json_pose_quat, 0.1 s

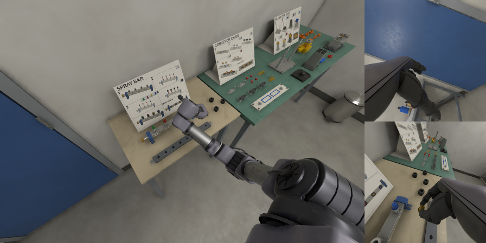R 457 -508 968, 32 -7 -95, -42 -90 -8, 1, tips 14 34 124, 21 56 125, 5 45 62, -12 42 56, -28 40 50. L 503 376 930, 42 55 -72, -89 9 -45, 96, tips 15 12 123, 26 -105 124, 5 -106 125, -16 -106 122, -40 -102 103. Base. Head -53 56. Camera 203 -56 1655, 34 -44 -83, -80 -60 0
{"right": {"position": [0.457, -0.508, 0.968], "rotation": [0.002, -0.962, 0.219, -0.165], "gripper": 0.001, "thumb": [0.014, 0.034, 0.124], "index": [0.021, 0.056, 0.125], "middle": [0.005, 0.045, 0.062], "ring": [-0.012, 0.042, 0.056], "little": [-0.028, 0.040, 0.050]}, "left": {"position": [0.503, 0.376, 0.930], "rotation": [0.370, -0.674, 0.638, 0.040], "gripper": 0.096, "thumb": [0.015, 0.012, 0.123], "index": [0.026, -0.105, 0.124], "middle": [0.005, -0.106, 0.125], "ring": [-0.016, -0.106, 0.122], "little": [-0.040, -0.102, 0.103]}, "base": [0.000, 0.000, 0.000], "head": [-0.923, 0.979]}

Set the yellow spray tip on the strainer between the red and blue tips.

{"right": {"position": [0.492, -0.474, 0.970], "rotation": [0.007, -0.968, 0.189, -0.164], "gripper": 0.000, "thumb": [0.017, 0.044, 0.121], "index": [0.020, 0.045, 0.121], "ring": [-0.012, 0.043, 0.056], "little": [-0.027, 0.040, 0.050]}, "left": {"position": [0.503, 0.376, 0.929], "rotation": [0.369, -0.674, 0.639, 0.039]}}
